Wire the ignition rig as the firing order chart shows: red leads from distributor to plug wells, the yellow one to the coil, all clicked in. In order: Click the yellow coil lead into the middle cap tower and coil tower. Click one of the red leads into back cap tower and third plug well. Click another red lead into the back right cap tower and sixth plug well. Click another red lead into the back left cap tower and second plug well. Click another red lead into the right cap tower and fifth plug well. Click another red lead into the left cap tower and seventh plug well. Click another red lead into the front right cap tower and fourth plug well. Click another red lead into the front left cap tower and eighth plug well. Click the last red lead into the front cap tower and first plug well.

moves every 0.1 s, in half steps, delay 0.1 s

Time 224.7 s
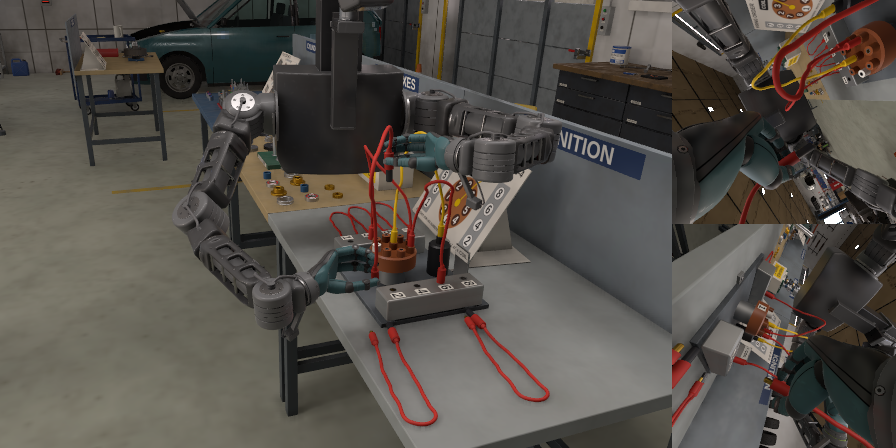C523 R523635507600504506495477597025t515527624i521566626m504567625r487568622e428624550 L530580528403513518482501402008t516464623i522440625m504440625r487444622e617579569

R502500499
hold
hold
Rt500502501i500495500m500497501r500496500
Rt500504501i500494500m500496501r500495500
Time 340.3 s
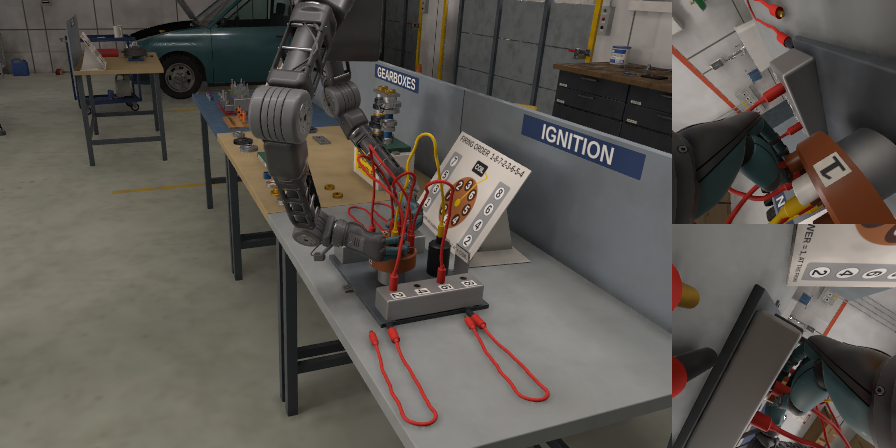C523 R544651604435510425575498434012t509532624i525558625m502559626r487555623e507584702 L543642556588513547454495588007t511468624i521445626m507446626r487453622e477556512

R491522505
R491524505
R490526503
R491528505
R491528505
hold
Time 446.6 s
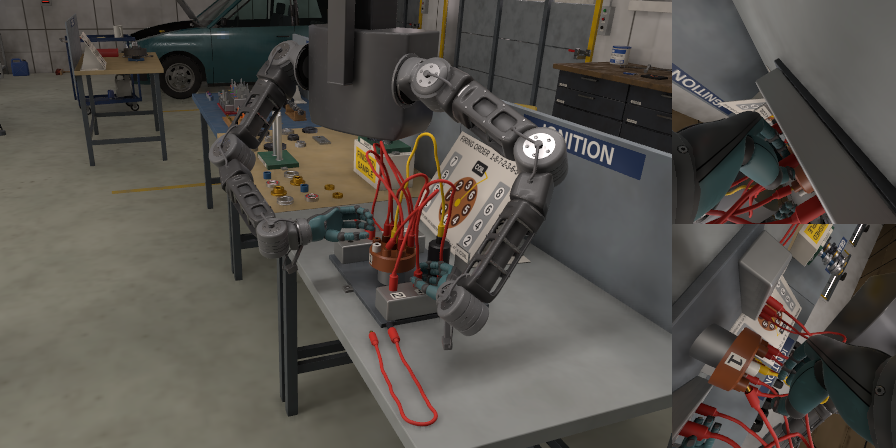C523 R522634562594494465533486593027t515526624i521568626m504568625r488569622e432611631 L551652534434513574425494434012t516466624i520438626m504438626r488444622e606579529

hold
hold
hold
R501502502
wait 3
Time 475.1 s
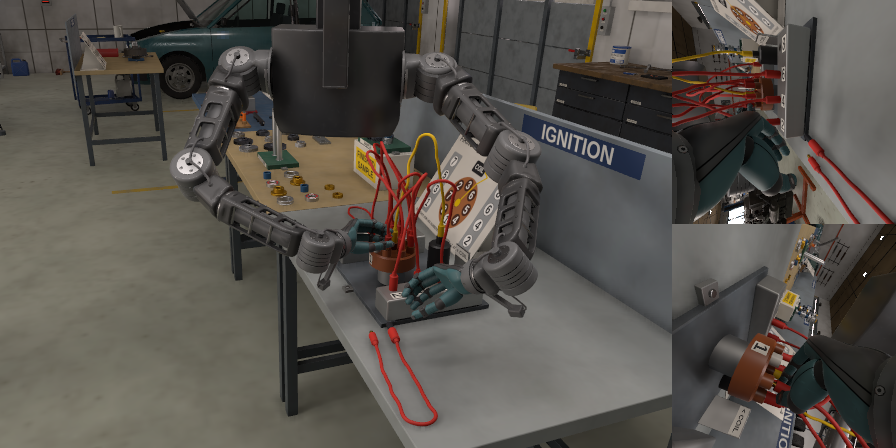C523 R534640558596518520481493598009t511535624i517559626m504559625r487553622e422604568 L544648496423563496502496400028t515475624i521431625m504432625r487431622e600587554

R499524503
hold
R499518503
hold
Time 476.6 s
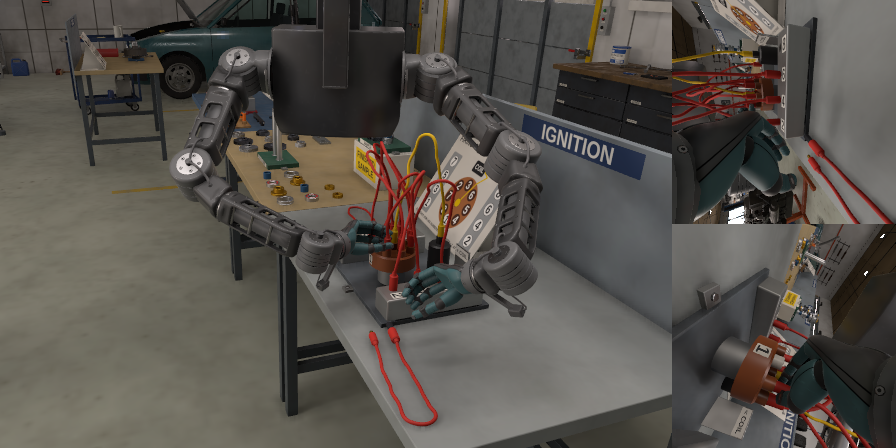C523 R534641558596519520481493598009t512535624i518558626m504558625r488553622e422604568 L544648497423563496502496400028t515475624i521431625m504432625r487431622e600587554

Rt507533485i502479491m500490496r500497498
R499496503t505518494i502489496m500497498r500504499
Rt504499500i502503499m500505500r500511500
Rt503492501i502508500m500508500r501508499
Rt503491500i502509499m500508499r500511500
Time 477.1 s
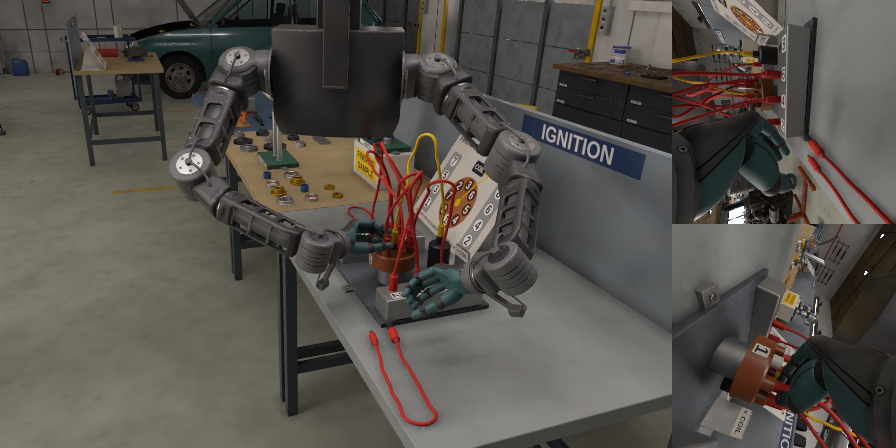C523 R534641558596519520481492598015t514532624i520561625m504563625r488561621e421604568 L544648497423563496502496400028t515475624i521431625m504432625r487431622e600587554

Rt502492500m500505500
Rt501497500i501503500
Rt500501500r500501500
Ri500499500m500499500
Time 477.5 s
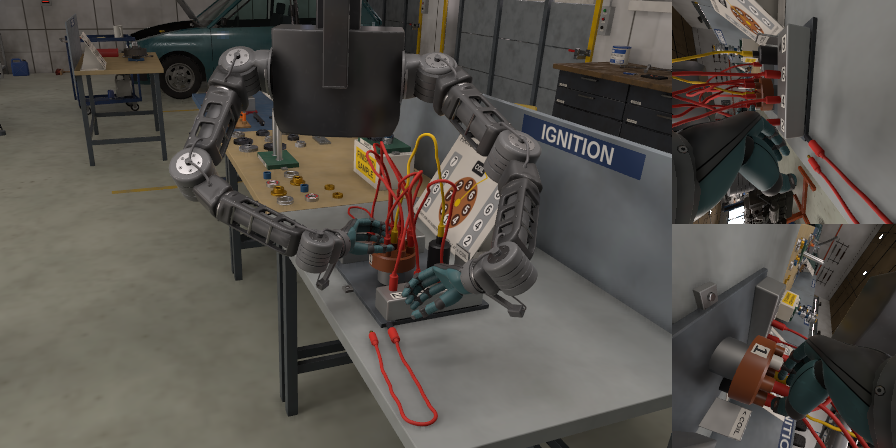C523 R534641558596519520481492598027t515526624i522568625m504568625r488568621e421604568 L544648497423563496502496400028t515475624i521431625m504432625r487431622e600587554

R497500499
R491498497
R480494496
R468488493e472486499
R456480489501502502500 L498502501
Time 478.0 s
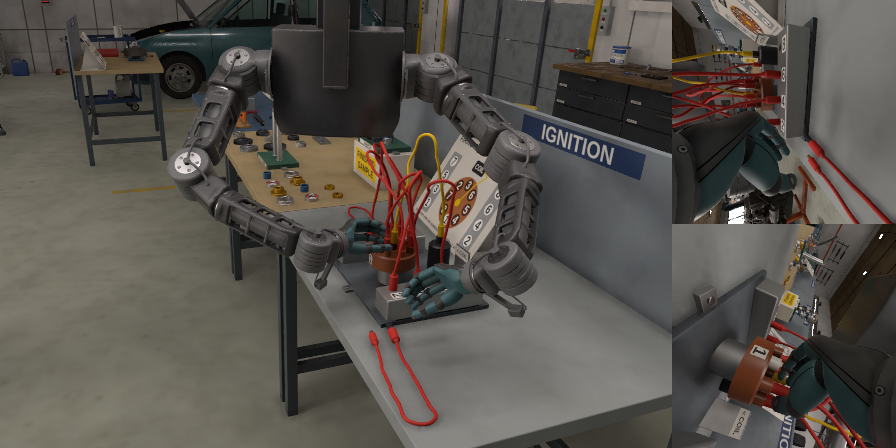C523 R531640558596519520481492598025t515527624i521567625m504567625r488567621e418603568 L544648497423563496502496400028t515475624i521431625m504432625r487431622e600587554

R452474482504506507500 L496502501501496497500
R454474475511514513500 L493504504506490494500
R460476469515518520500 L494504506510482491500
R465480465517522526500 L494504506511478488500
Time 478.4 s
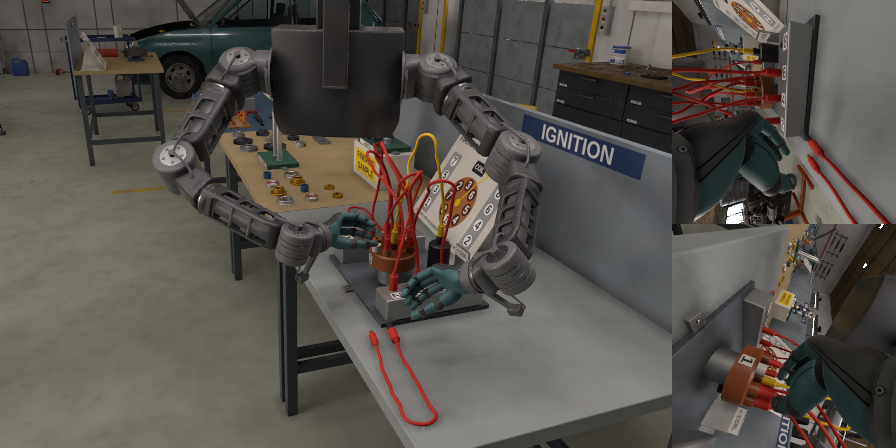C523 R521635553595526514490485598025t515527624i521567625m504567625r488567621e409598569 L543649497426567493508499400028t515475624i521431625m504432625r487431622e601587555

R472484461518524528500 L494504506512476486500
R477488461518524528500 L492506507512474486500
R481492460517524526500 L492506507513472487500
R483494461517522526500 L494506506515472487500
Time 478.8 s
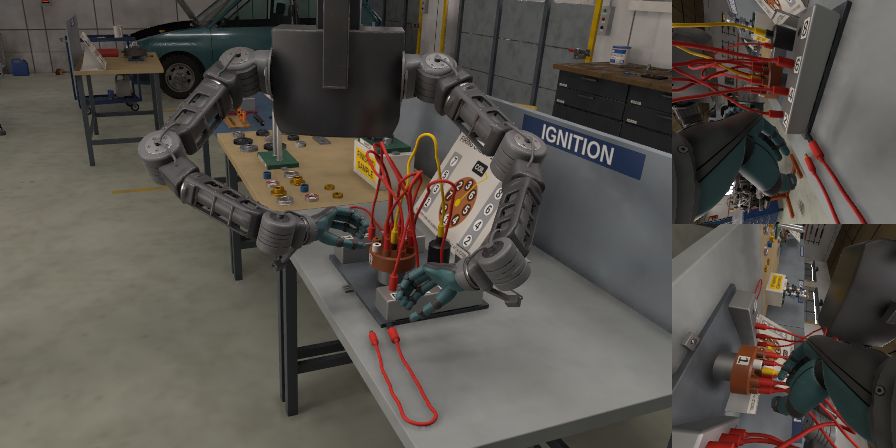C523 R516633545591542504508474596025t515527624i521567625m504567625r488567621e403592568 L542650498433574487524505403028t515475624i521431625m504432625r487431622e606587558

R487494460518524528500 L493504504515472487500
R489496459518524528500 L491506505515472487500
R491498459518524528500 L491506505515472487500
R491500461517524526500 L494506506515472487500
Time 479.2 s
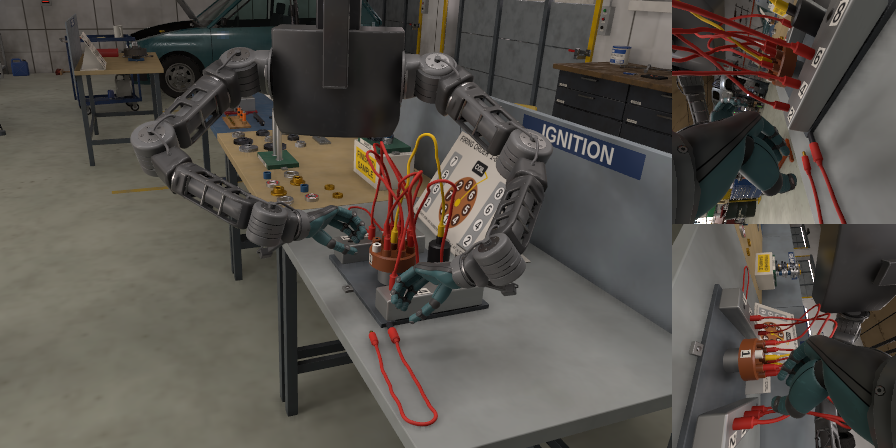C523 R513633536579561495532466588025t515527624i521567625m504567625r488567621e401586566 L541652499445582483546512412028t515475624i521431625m504432625r487431622e609587560

R493498460517524526500 L491504505515472487500
R493502460518524528500 L491506505515470487500
R496502457518524528500 L491506505515470487500
R497504459517524526500 L493506504515468487500
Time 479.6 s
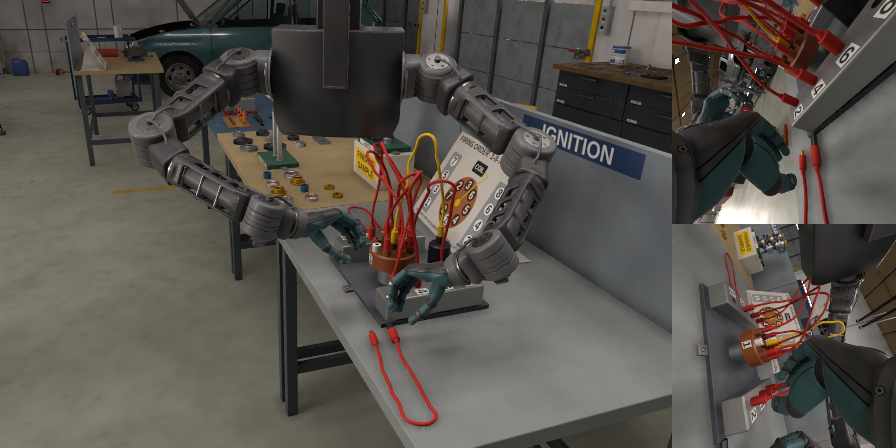C523 R511634529567574491550464579025t515527624i521567625m504567625r488567621e402580563 L540653500455588482562516423028t515475624i521431625m504432625r487431622e612586562

R499504458517524526500 L493506504515468487500
R498506461518522528500 L493506504517468486500
R499508458518524528500 L491506505517468486500
R501510458518524528500 L492506502517468488500
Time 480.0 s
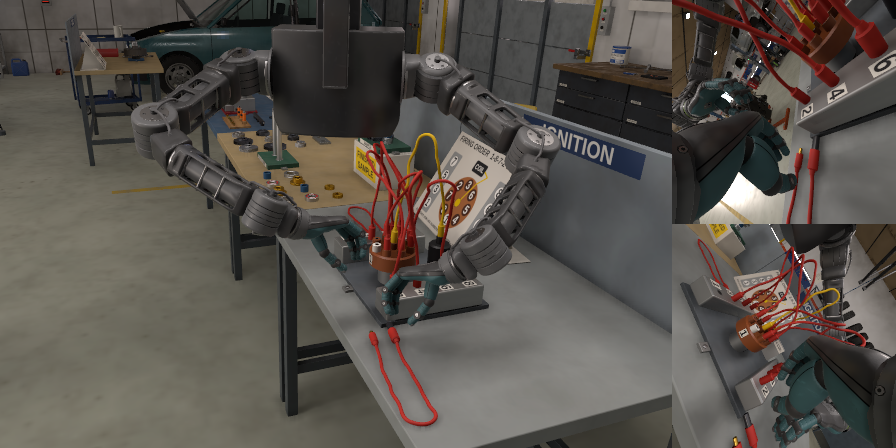C523 R511635520550586492568466565025t515527624i521567625m504567625r488567621e406574559 L539655501468593484579516441028t515475624i521431625m504432625r487431622e614585563

R501510460517524526500 L493508504517466488500
R502512461515522527500 L493508504517466488500
R502514461515522527500 L493508504517466488500
R502514461517522526500 L492508502517468488500
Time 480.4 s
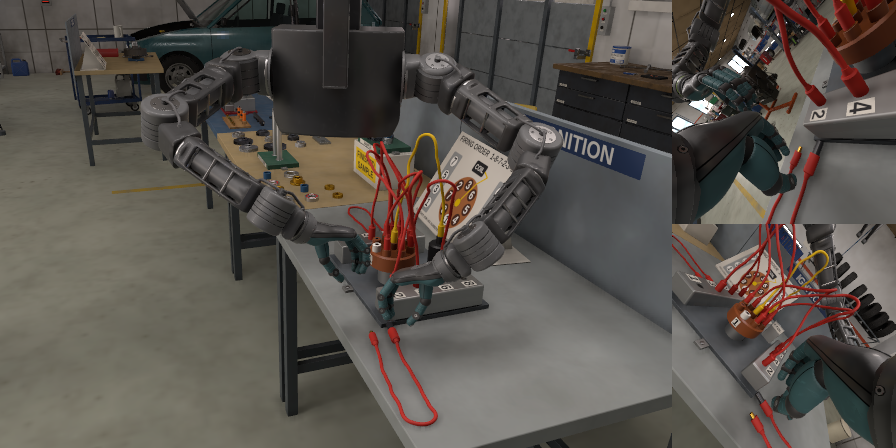C523 R510638512532595496584474549025t515527624i521567625m504567625r488567621e414568554 L537656502480597489592515463028t515475624i521431625m504432625r487431622e616584564

R503516463517524526500 L494508502519468487500
R503518465517522526500 L492508502519468487500
R504520467514522525500 L493508504519466487500
R503524470514520525500 L495510504517466488500
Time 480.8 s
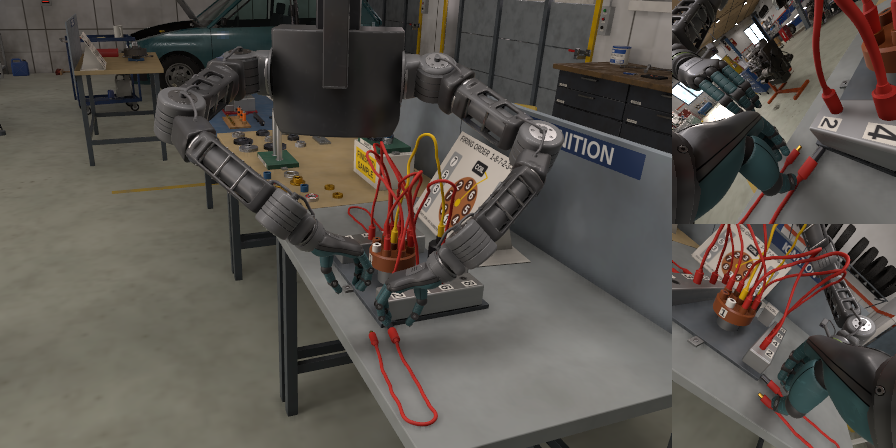C523 R510642505514599504594485532025t515527624i521567625m504567625r488567621e424565551 L536658503490599499599510486028t515475624i521431625m504432625r487431622e615583563

R502526474514520523500 L497510503518468490500
R503528478511518522500 L497510505518472490500
R503528484509514516500 L499508503514476491500
R501530491 L499508504511482494500
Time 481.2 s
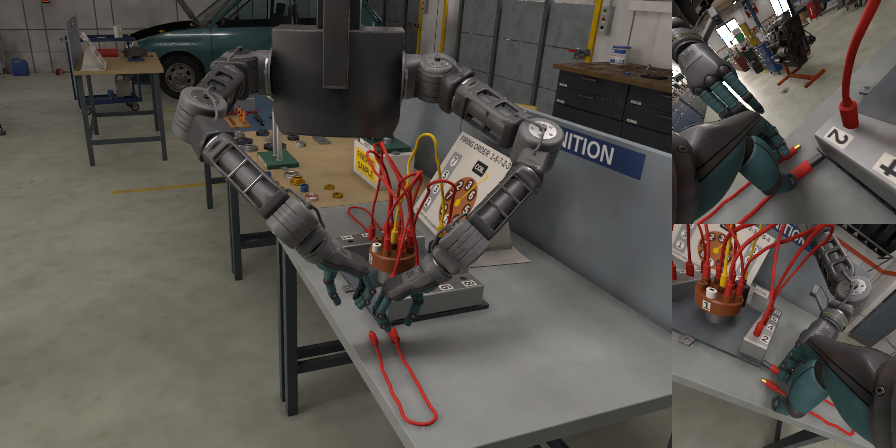C523 R510647500499599512598498518025t515527624i521567625m504567625r488567621e434566549 L536660504497599510600503508028t515475624i521431625m504432625r487431622e615581562

R499524496 L501508504505490496500
R498514501 L499504503502496499500
hold
hold
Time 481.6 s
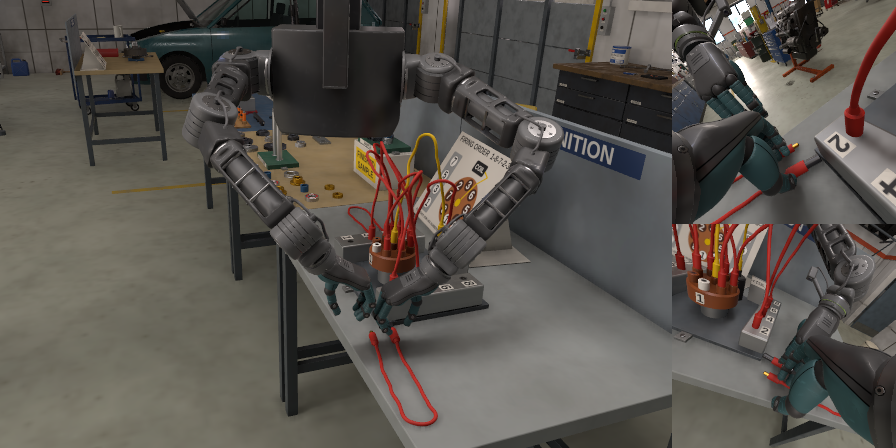C523 R510651500498599514599500517025t515527624i521567625m504567625r488567621e436568549 L536661504498599514599500515028t515475624i521431625m504432625r487431622e615581562

hold
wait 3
R499498498
hold
hold
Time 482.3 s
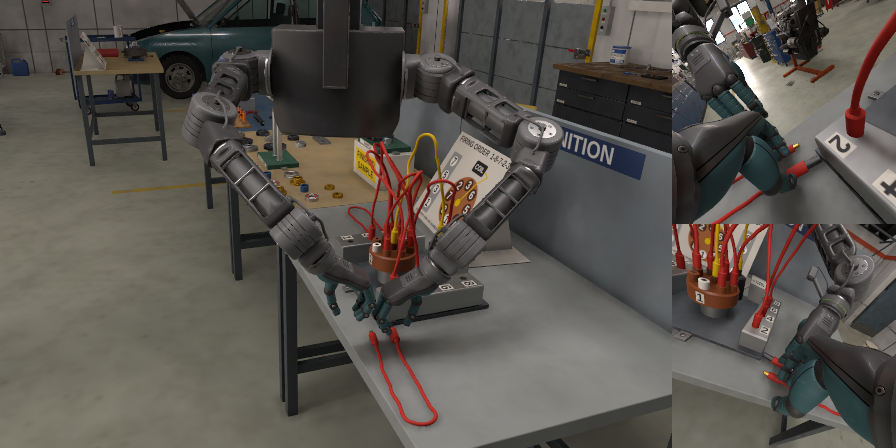C523 R510651500498599513599500517025t515527624i521567625m504567625r488567621e436568549 L536661504498599514599500515028t515475624i521431625m504432625r487431622e615581562

hold
L498516501
L496530501
L495538504502500499500
L497534503
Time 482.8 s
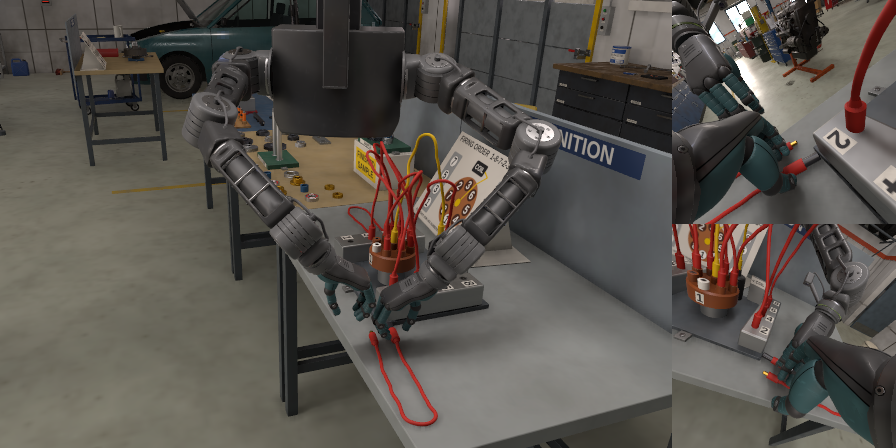C523 R510651500498599513599500517025t515527624i521567625m504567625r488567621e436568549 L535666505498599514599500515028t515475624i521431625m504432625r487431622e613583561

L499528503
L501518502
L501510502
L501508502
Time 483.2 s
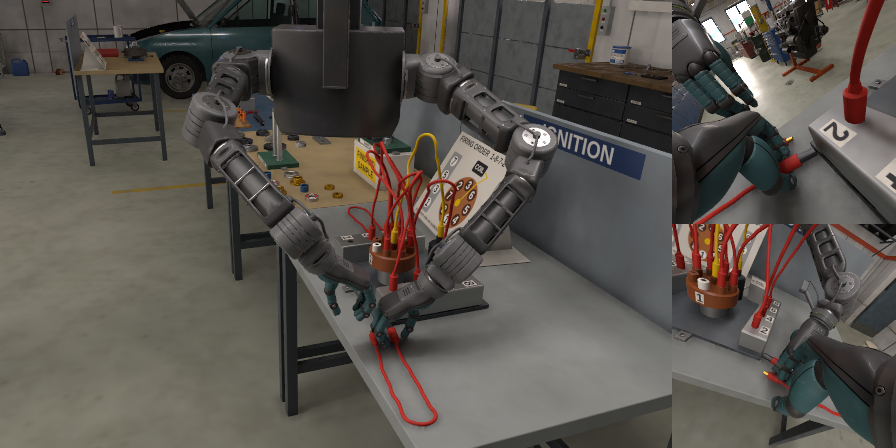C523 R510651499498599513599500517025t515527624i521567625m504567625r488567621e436568549 L535669505497599514599500515027t515475624i521431625m505434625r487431622e612585561

Lm499497501
Lm499496501
hold
R500500500 Lt500496500i500504500m499503501r500505500
hold
Lt500496500r500505500
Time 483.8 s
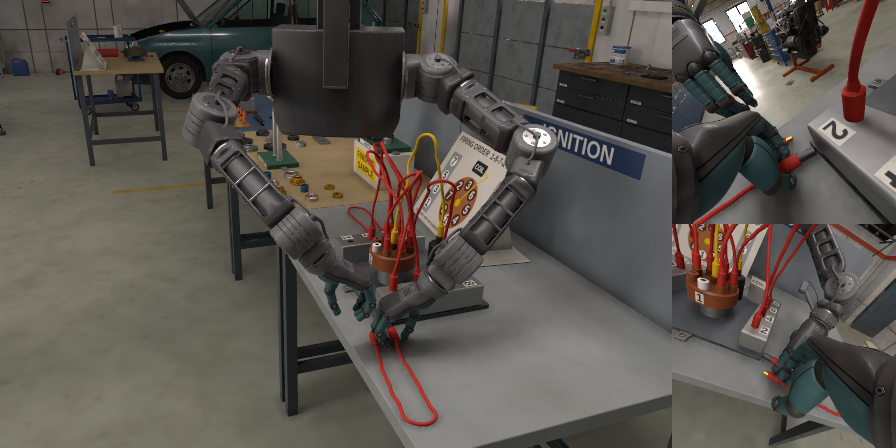C523 R510651499498599513599500517025t515527624i521567625m504567625r488567621e436568549 L535670505497599514599501515024t515473624i521433625m504436625r487433622e612585562

Lt500496500i500504500m500504500r500505500
L503504501i500504500m500504500r500505500
Lt500501500i500504500r500505500
Li500504500m500499500r500506500
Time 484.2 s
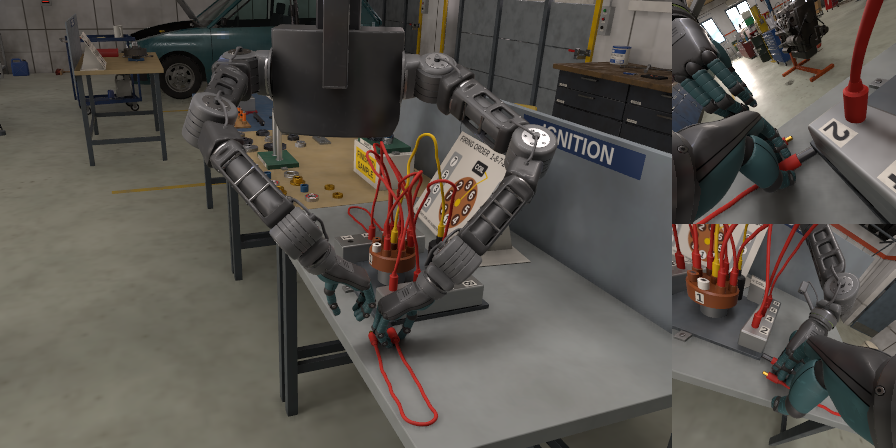C523 R510651499498599513599500517025t515527624i521567625m504567625r488567621e436568549 L535670505497599514599501515016t515470624i521438625m504440625r487440622e612585561

Li500504500r500505500
Lt500499500i500501500m500499501r500503500
Lt501490498i500503499m500502500
Lt502482495i500508497m500505499
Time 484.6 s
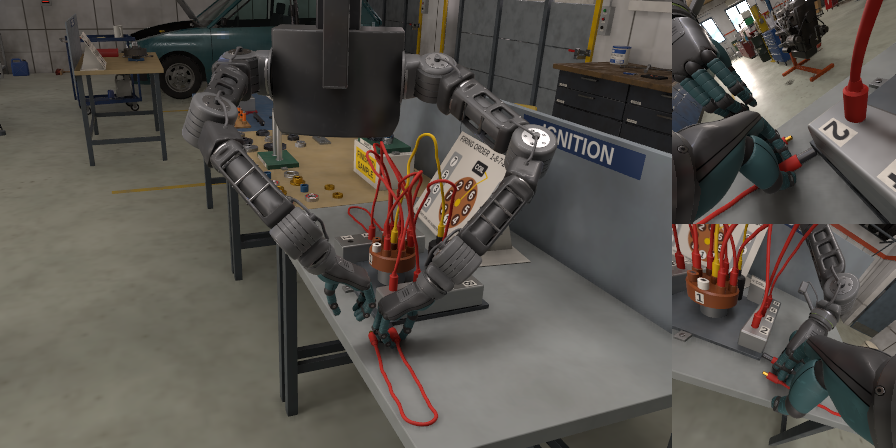C523 R510651499498599513599500517025t515527624i521567625m504567625r488567621e436568549 L535670505497599514599500515017t515472624i521440625m504440624r487445622e612585561

Lt502477492i500512495m501506498
Lt502478492m501507498
hold
hold
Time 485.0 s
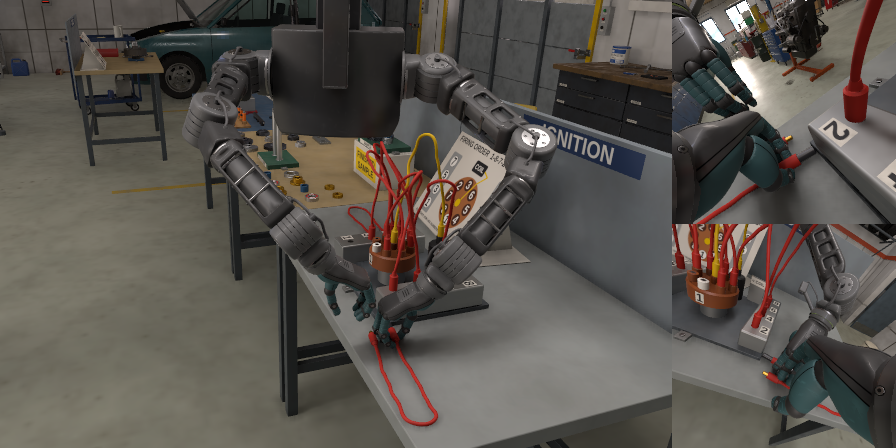C523 R510651499498599513599500517025t515527624i521567625m504567625r488567621e436568549 L535670505498599514599500515010t516467623i522441625m504441624r487445622e612585561

Lr500501500
Li499511496
hold
R501502502 L510494497
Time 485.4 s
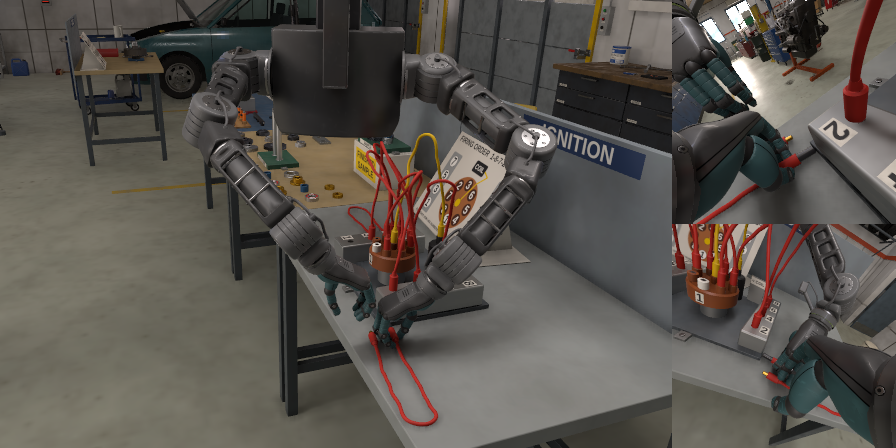C523 R510651499498599513599500517025t515527624i521567625m504567625r488567621e436568549 L535670505498599514599500515009t516466623i522442625m505442624r487445622e612585561

L522480491
R509508503 L538462481
R521514501498500501500 L554448478499498498500
R541524503 L561456488
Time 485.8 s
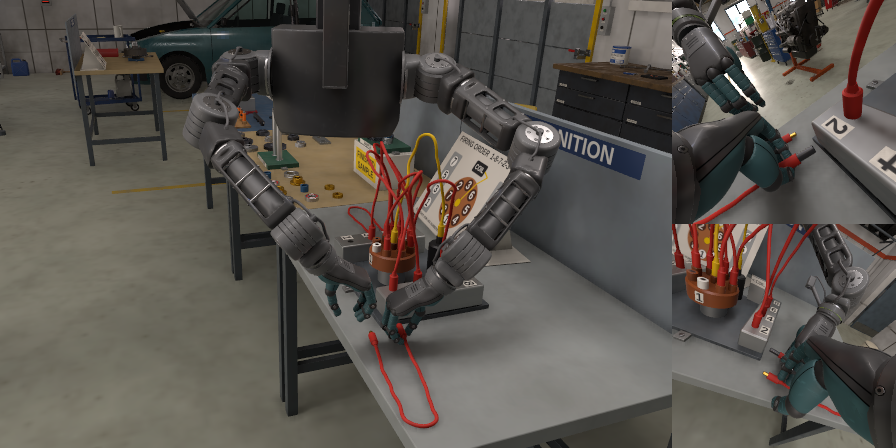C523 R511652500498599513599500517025t515527624i521567625m504567625r488567621e438569549 L542664502498599514599500515009t516466623i522442625m505442625r487445622e615582562

R563532505 L560480510
R566538510e569542511 L545498527
R552536512e551544515 L531500536501502502500
R528528510500500500500e532534513 L514496529
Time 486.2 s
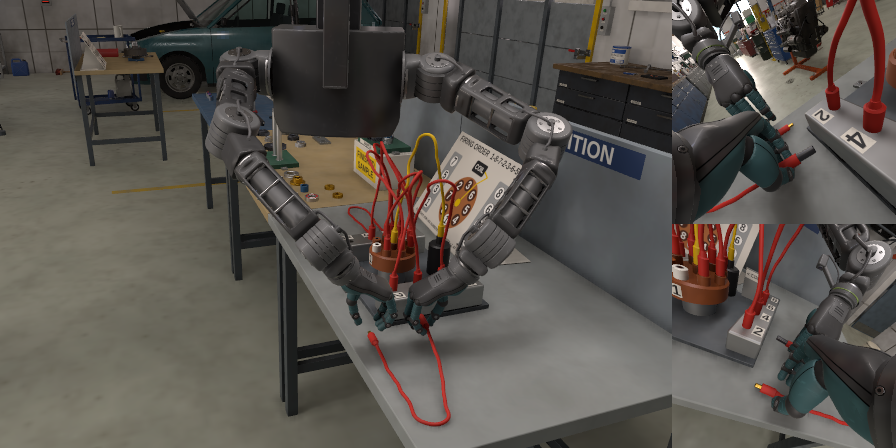C523 R523659502498599513599500517025t515527624i521567625m504567625r488567621e449577551 L552661506498599514599500515009t516466623i522442625m505442625r487444622e622579568

R512514504
R503504501500500500500 L499498503
hold
hold
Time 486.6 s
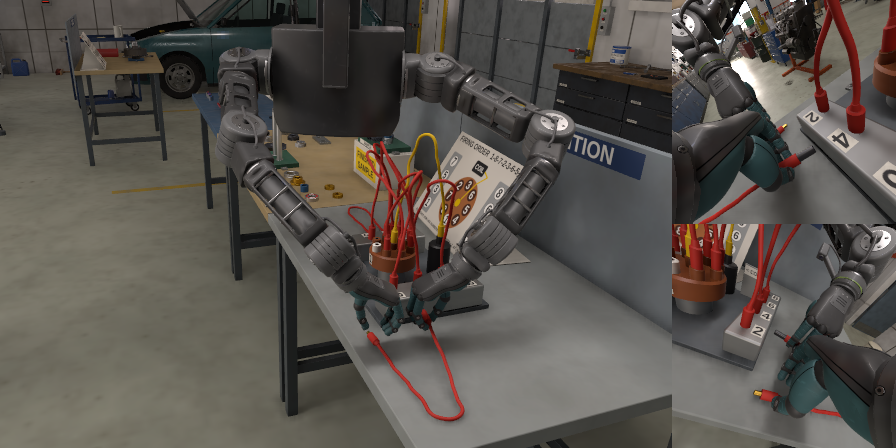C523 R524661502498599513599500517025t515527624i521567625m504567625r488567621e451579552 L552660508498599514599500515009t516466623i522442625m505442625r487444622e624579569

R500500500
R497500497 L497500499 B500500501
R492500496500502500500 L492500496500502500500 B500500504
R487500498500504500500 L487500494 B500500507
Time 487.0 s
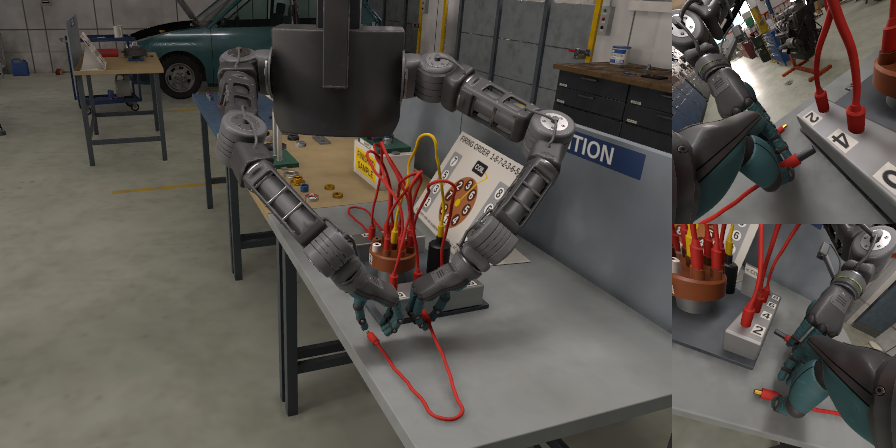C523 R524661502498599513599500517025t515527624i521567625m504567625r488567621e451579552 L552660508498599514599500515009t516466623i522442625m505442625r487444622e623579569

R482500497500504500500 L483500493500504500500 B500500509
R476500497500504500500 L479500492500506500500 B500500512
R472500497500506500500 L473500490500506500500 B500500514
R467500496500508500500 L469500489500506500500 B500500517
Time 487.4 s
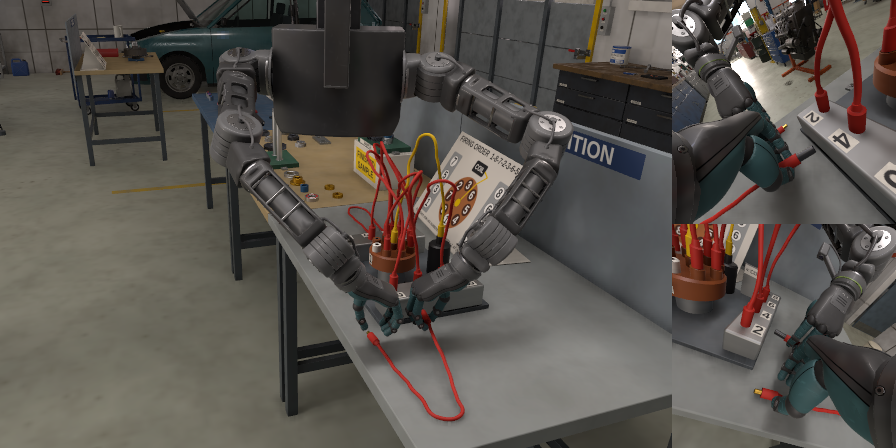C523 R524661502498599513599500517025t515527624i521567625m504567625r488567621e448578549 L552660508498599514599500515009t516466623i522442625m505442625r487444622e622580570

R465500495500508500500 L467500488500508500500 B500500519
R462498493500508500500 L464500487499508498500 B500500521
R460498494500508500500 L462498485499508498500 B500500522
R456500495500510500500 L457498485500510500500 B500500523
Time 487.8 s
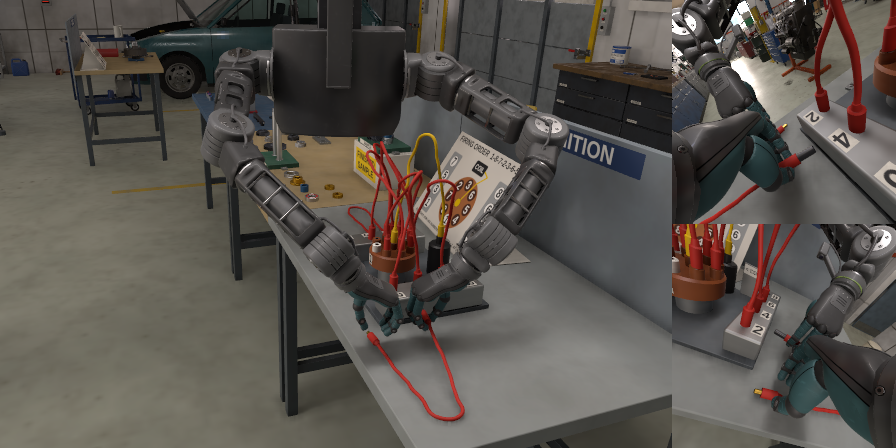C523 R524661502498599513599500517025t515527624i521567625m504567625r488567621e444576545 L552660507498599514599499515009t516466623i522442625m505442625r487444622e621581572

R452502495500510500500 L455500485500510500500 B500500524
R452500495502510499500 L453500484500510500500 B500500525
R452500495500510500500 L455500485500510500500e464500468 B500500525
R454500494500510500500 L455500483500510500500 B500500525
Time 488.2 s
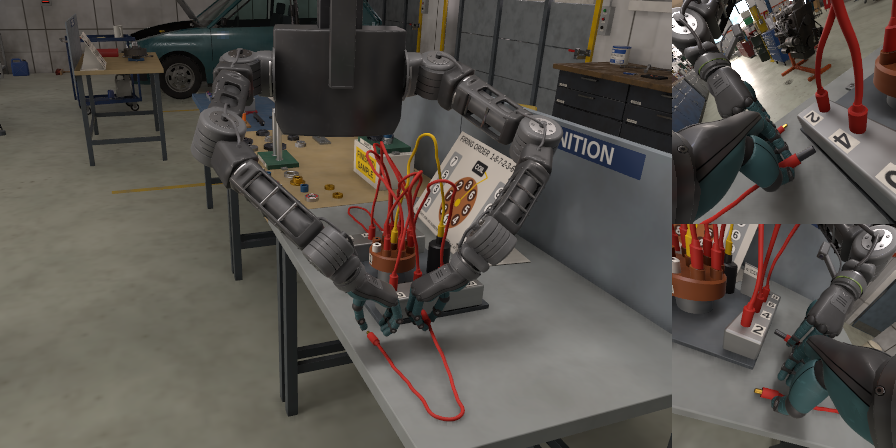C523 R524661502498599513599500516025t515527624i521567625m504567625r488567621e441574541 L551660508498599515599500515009t516466623i522442625m505442625r487444622e618582574

R453500492500510500500 L456500483498510501500 B500500524
R454500494500510500500 L455500485500510500500 B500500524
R456500495500510500500 L458498486500510500500 B500500523
R461500496500508500500 L462500487500508500500 B500500522
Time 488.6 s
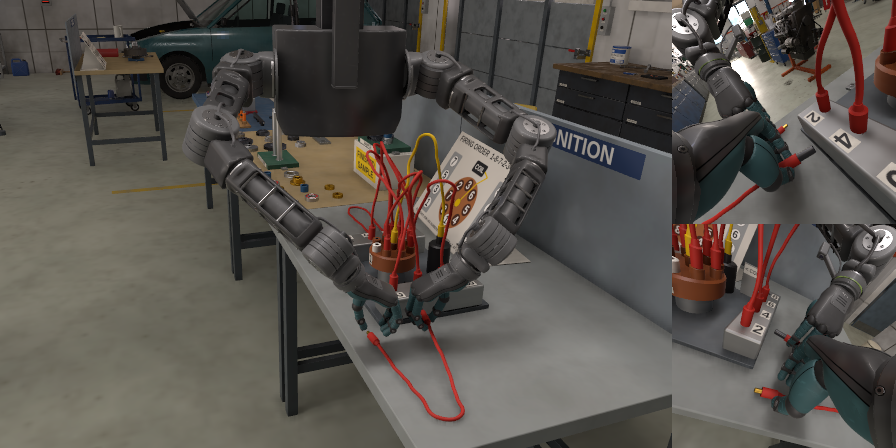C523 R524661502498599513599500516025t515527624i521567625m504567625r488567621e438573536 L551660508498599514599500514009t516466623i522442625m505442625r487444622e615583575

R463500495500508500500 L466500486500508500500 B500500520
R467500496500508500500 L468500487500508500500 B500500518
R469500495500506500500 L469498489 B500500516
R473500496500504500500 L476500491500504500500 B500500514
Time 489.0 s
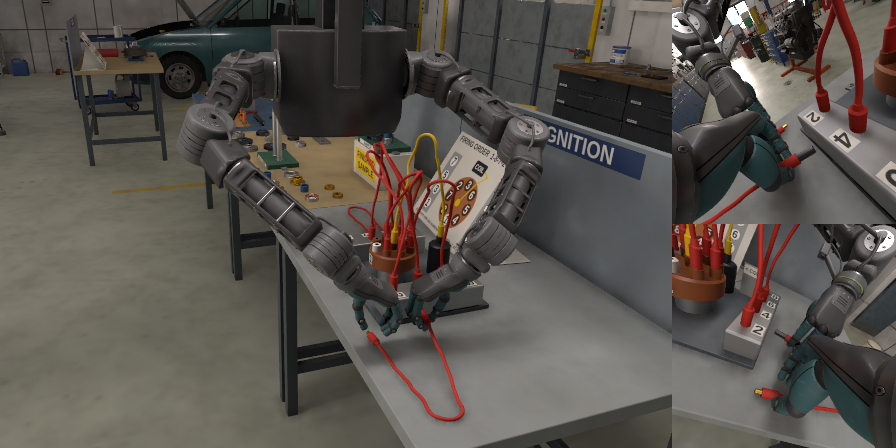C523 R524661502498599513599500516025t515527624i521567625m504567625r488567621e436571533 L551660507498599514599500515009t516466623i522442625m505442625r487444622e612584577

R480500496500504500500 L481500494499504498500 B500500511
R485500499502504499500 L485500494499504498500 B500500508
R489500497 L489498497 B500500506
R494500500
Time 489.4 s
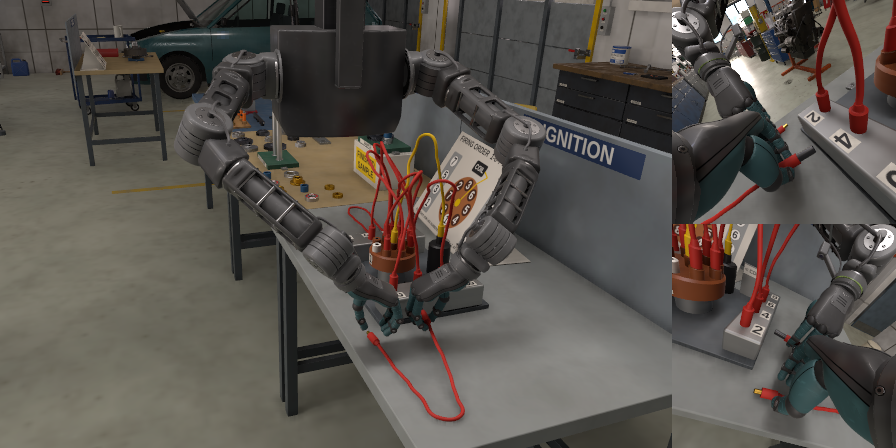C523 R524661502498599514599500516025t515527624i521567625m504567625r488567621e436571532 L551660507498599514599499515009t516466623i522442625m505442625r487444622e611584578

hold
hold
hold
R503506501500490500500
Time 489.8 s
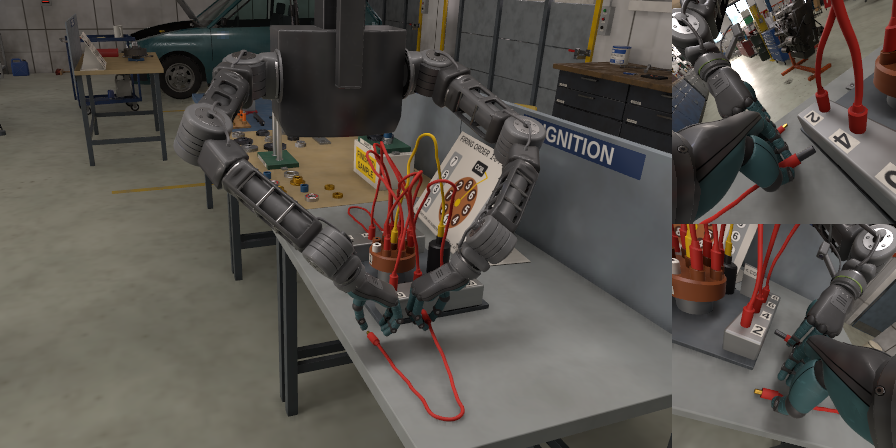C523 R524661502498599514599500517025t515527624i521567625m504567625r488567621e436571531 L551660508498599514599499515009t516466623i522442625m505442625r487444622e611584578

R505512503502482499500
R506514504503476501500
R505514503501476502500
R505514503500476500500
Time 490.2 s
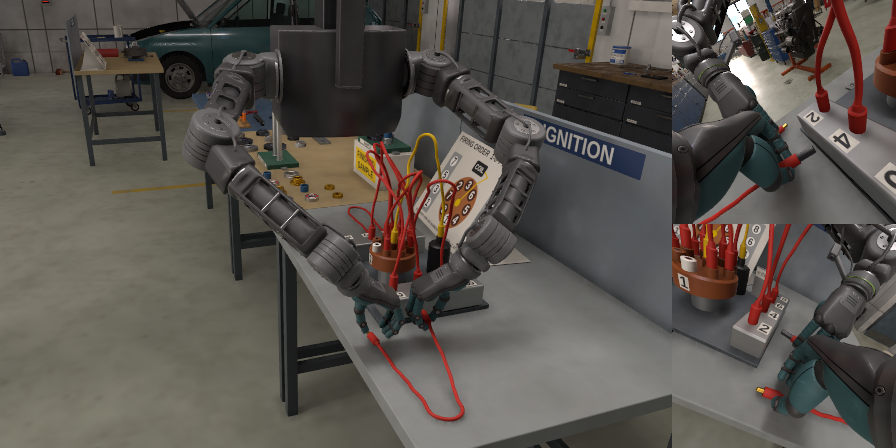C523 R525663503495599514595500531025t515527624i521567625m504567625r488567621e441574532 L551660508499599514599499515009t516466623i522442625m505442625r487444622e611584578

R503516503502478499500
R501522504500486500500
R501528504501494502500
R499526503
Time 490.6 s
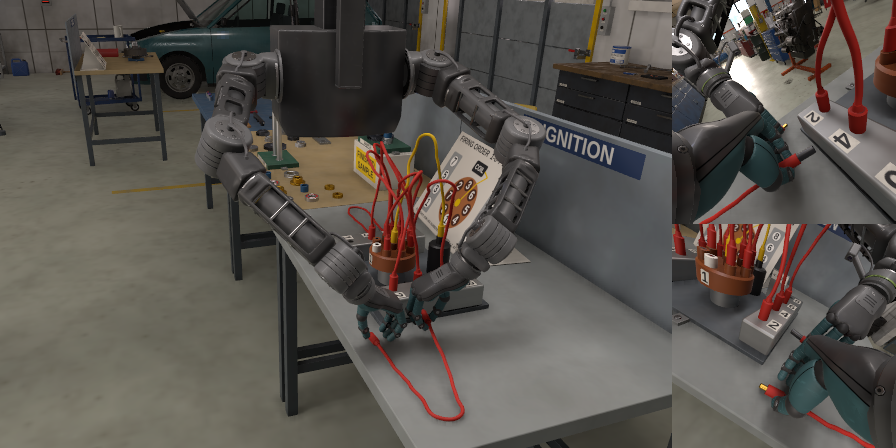C523 R525668503494599514591500541025t515527624i521567625m504567625r488567621e446578533 L552660508499599514599499515009t516466623i522442625m505442625r487444622e611584578

R499518503500500500500
R498508501
hold
hold
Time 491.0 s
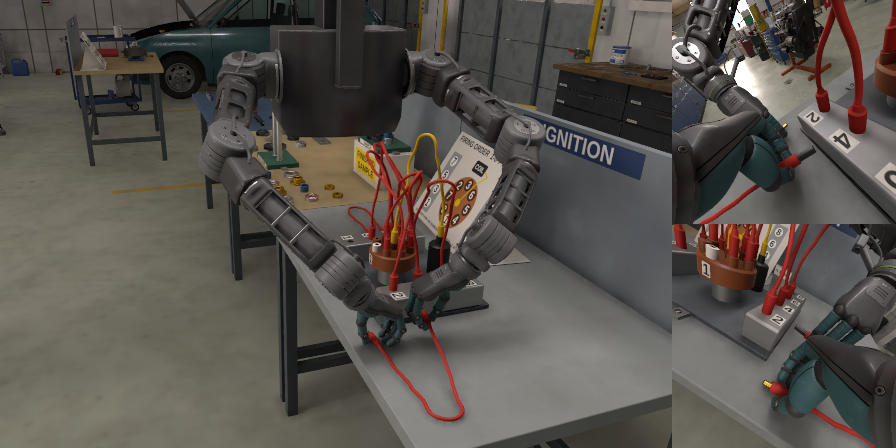C523 R525670504494599514591500541025t515527624i521567625m504566625r488567621e447580533 L552660508498599514599499515009t516466623i522442625m505442625r487444622e611584578

hold
R498506501t500505500i500497500m500496500r500496500
hold
R497508499i500497500r500496500
Rt500504500i500497501m500497501r500496500
Rt500504500i500497500m500497501r500496500
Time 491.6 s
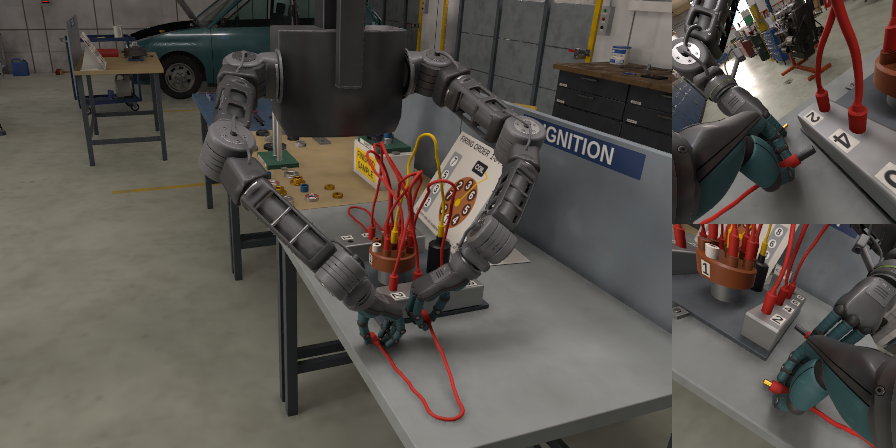C523 R525670504494599514591499541017t515532624i521564625m504562624r488563621e447580533 L552660508498599514599499515009t516466623i522442625m505442625r487444622e611584578

Rt500504500i500496500r500496500
Rt500499500i500494500m500502501r500496500
R496506499t500502500i499500500m500501501
R496498499t500510497i499496499m500499500r500498500
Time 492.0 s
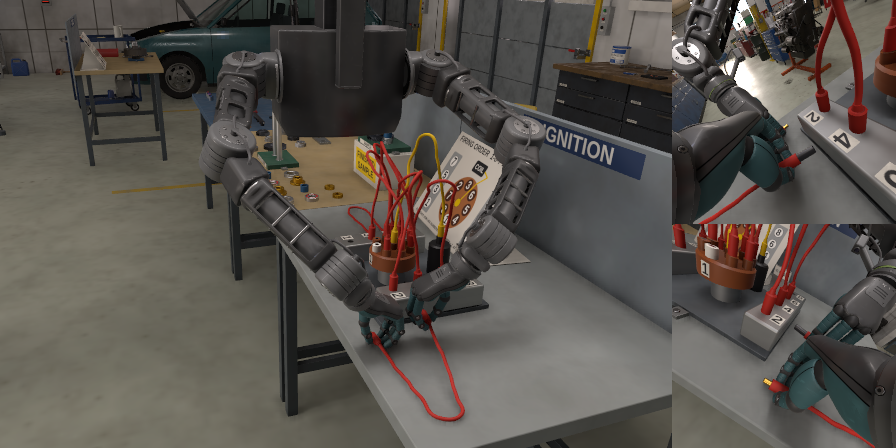C523 R525670504495599514591499541014t515532625i522560626m504561625r488558621e447580533 L552660508498599514599499515009t516466623i522442625m505442625r487444622e611584578

R496492501t501520493i499492496m500496499
R496492501t502525491i499486495m500493498r500498500
hold
Rt502522491
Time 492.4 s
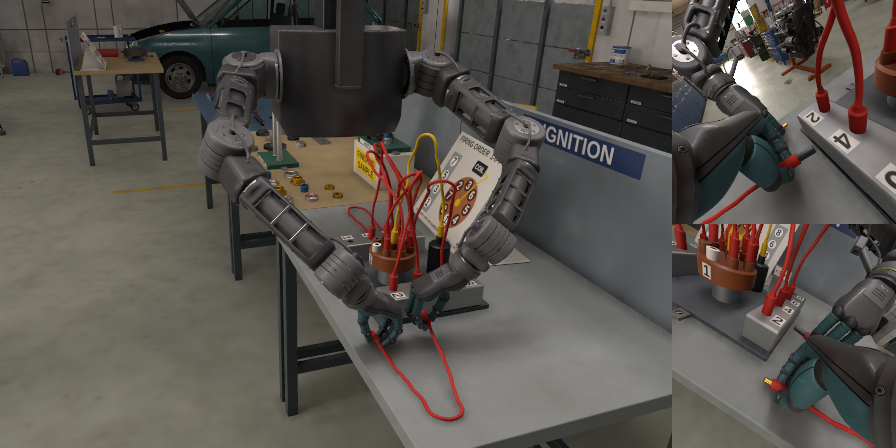C523 R525669504494599514591500541010t515536624i521561626m504562625r488557622e446579533 L551660508498599514599499515009t516466623i522442625m505442625r487444622e611584578

Rm500492497
hold
hold
R488480514
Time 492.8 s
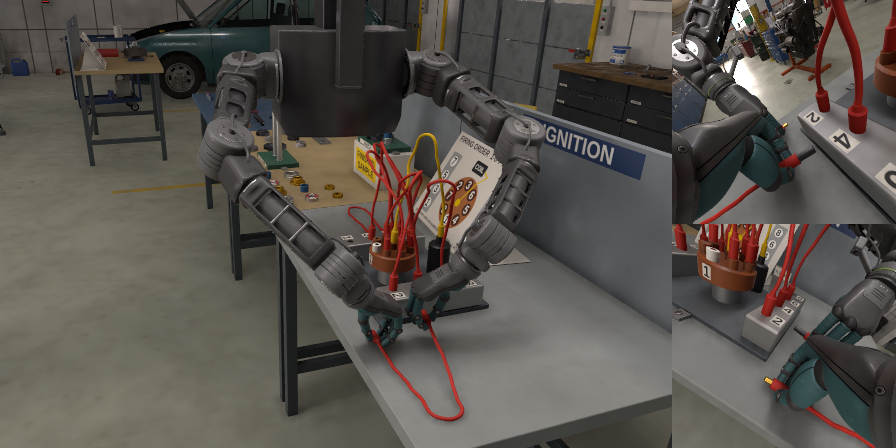C523 R525669504494599514591500541010t515537624i520562626m504562626r488557622e446579533 L551660508498599514599499515009t516466623i522442625m505442625r487444622e611584578

R475458531
R457446548
R447448557
R450462559
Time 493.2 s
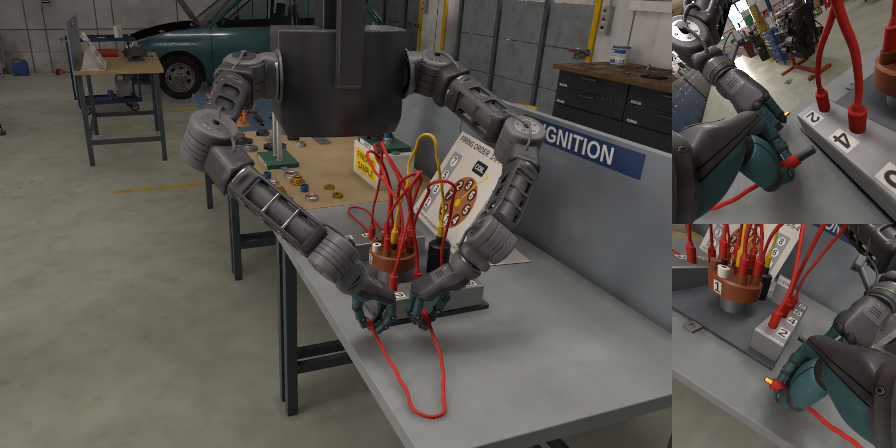C523 R519661510494599514591500541010t515537624i520562626m504562626r488557622e432570532 L551660507498599514599499515009t516466623i522442625m505442625r487444622e611584578

R459478549
R478492530
R491498511
hold
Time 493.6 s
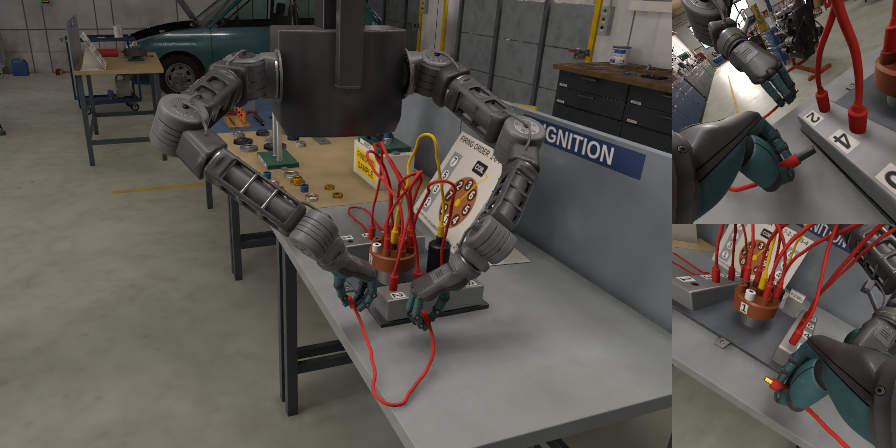C523 R512656519494599514591500541010t515537624i520562626m504562626r488557622e423566533 L551660508498599514599499515009t516466623i522442625m505442625r487444622e611584578

hold
hold
R502500499
R504500501 L504500501 B500500498
R508500499500498500500 L509500501500498500500 B500500496
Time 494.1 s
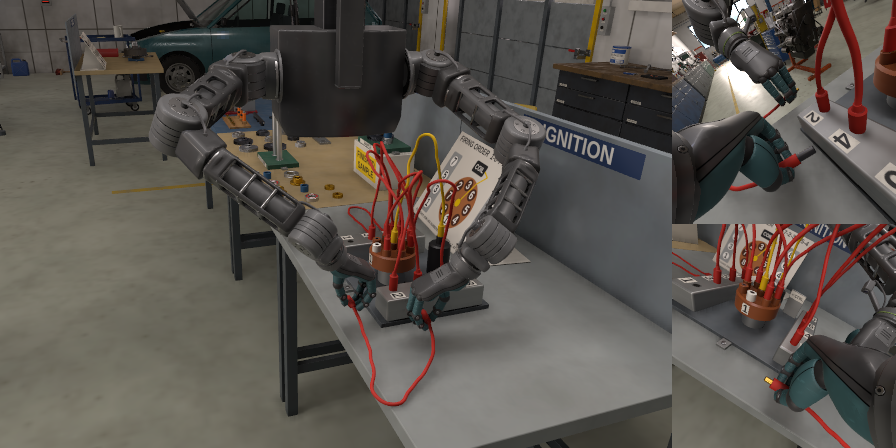C523 R512657519494599514591500541010t515537624i520562626m504562626r488557622e424567533 L551660508498599514599499515009t516466623i522442625m505442625r487444622e611584578

R511500501 L512500504500496500500 B500500494
R513500502500496500500 L515500506500496500500 B500500492
R517500501500496500500 L520500508500496500500 B500499490
R520500502500494500500 L521500508500496500500 B500499488
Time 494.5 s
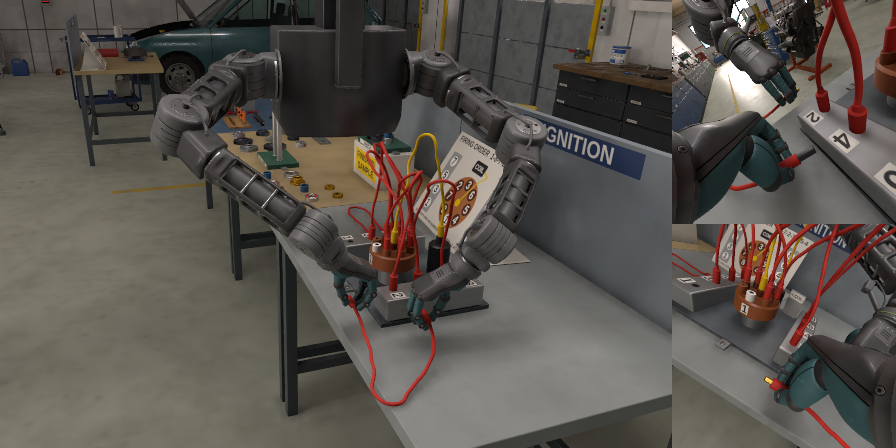C523 R512657519494599514591500541010t515537624i520562626m504562626r488557622e424567534 L552660508499599514599499515009t516466623i522442625m505442625r487444622e612584577

R524500503500494500500 L524500509500494500500 B500499486
R526500502500494500500 L528500510500494500500 B500500484
R530500503500494500500 L533500512500492500500 B500499483
R533500504500494500500 L536498513500492500500 B500499482
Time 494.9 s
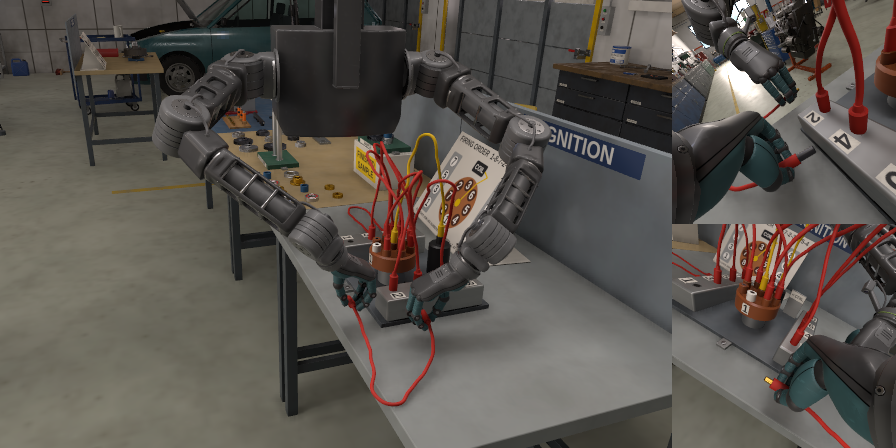C523 R512657519494599514591500541010t515537624i520562626m504562626r488557622e425568537 L552660508499599514599499515009t516466623i522442625m505442625r487444622e614583576

R535500503500492500500 L537500515500492500500 B500499480
R535500503500490500500 L538500515500492500500 B500499478
R539500504500490500500 L541500516500492500500 B500499477
R539500504500492500500 L544500517500490500500 B501499476
